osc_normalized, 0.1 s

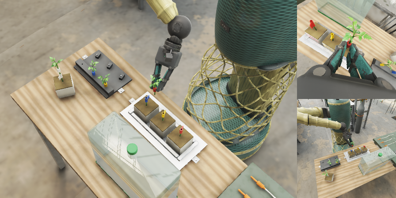R 577 99 177, 58 36 -73, 53 -85 0, 13. Camera 973 753 1248, -26 -48 -84, -87 48 -1

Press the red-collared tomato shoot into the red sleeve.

[-0.027, 0.147, 0.007, 0.008, -0.005, 0.024, 0.78]
